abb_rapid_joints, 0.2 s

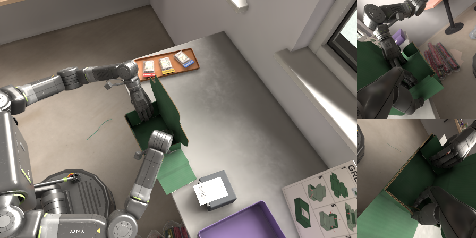R joints 83 24 -59 78 70 -82 -50, 628 -101 789, 29 -30 -91, 4 95 -30, 39, tips 20 44 124, 21 56 121, 2 140 114, -16 133 108, -28 100 105. L joints 73 29 -45 80 88 -85 -48, 575 109 797, 1 -6 -100, -6 100 -7, 27, tips 15 -27 124, 21 -68 125, 5 -69 123, -13 -67 121, -27 -69 109. Torso joints 148. Base. Camera 480 -507 1817, 21 45 -87, 92 -40 1
T_ROB_R: MoveAbsJ [83.1,23.6,-59.3,77.6,69.8,-82.1,-49.6], vmax, fine, tool0;
T_ROB_R: g_MoveTo 39.0;
T_ROB_R: Set_thumb [19.7,43.6,123.5];
T_ROB_R: Set_index [21.4,55.8,121.4];
T_ROB_R: Set_middle [1.9,139.5,113.7];
T_ROB_R: Set_ring [-15.5,133.4,108.1];
T_ROB_R: Set_little [-28.1,100.2,104.6];
T_ROB_L: MoveAbsJ [73.4,29.2,-44.6,79.6,88.5,-84.7,-48.1], vmax, fine, tool0;
T_ROB_L: g_MoveTo 26.5;
T_ROB_L: Set_thumb [15.3,-27.0,124.0];
T_ROB_L: Set_index [20.5,-68.2,124.6];
T_ROB_L: Set_middle [4.5,-68.9,123.4];
T_ROB_L: Set_ring [-12.5,-67.1,121.1];
T_ROB_L: Set_little [-27.0,-69.4,109.4];
Set_torso [147.5];
Set_base [0.0,0.0,0.0];

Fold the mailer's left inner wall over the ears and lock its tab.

T_ROB_R: MoveAbsJ [82.8,23.3,-60.3,76.9,69.0,-82.4,-49.9], vmax, fine, tool0;
T_ROB_R: g_MoveTo 24.4;
T_ROB_R: Set_thumb [22.2,65.4,113.3];
T_ROB_R: Set_index [20.8,45.1,117.1];
T_ROB_R: Set_middle [3.9,133.6,117.7];
T_ROB_R: Set_ring [-15.5,133.6,108.0];
T_ROB_R: Set_little [-28.2,100.3,104.6];
T_ROB_L: MoveAbsJ [71.7,29.8,-43.0,79.4,90.0,-83.7,-49.7], vmax, fine, tool0;
T_ROB_L: g_MoveTo 11.8;
T_ROB_L: Set_thumb [18.5,-60.9,109.6];
T_ROB_L: Set_index [20.3,-49.3,118.2];
T_ROB_L: Set_middle [4.9,-59.9,121.2];
T_ROB_L: Set_ring [-12.4,-62.6,120.1];
T_ROB_L: Set_little [-27.1,-69.3,109.4];
Set_torso [146.4];
